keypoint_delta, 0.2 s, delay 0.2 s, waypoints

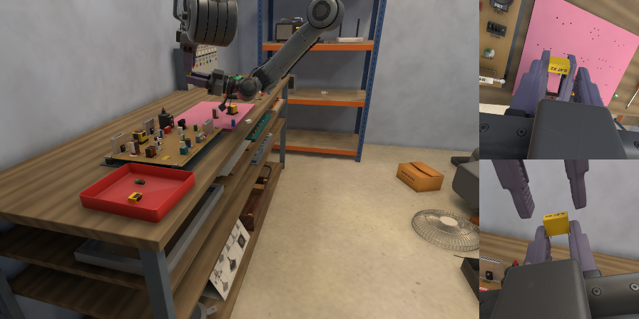R -180 179 1081, -97 -23 6, 13 -30 95, 25. L -177 135 1067, -20 92 32, 13 -30 94, 40. Base. Camera 1127, -1 43 90, 100 3 0

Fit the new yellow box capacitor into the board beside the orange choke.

R500500500503493524496507477 L496516506496512462506487537 B500500500
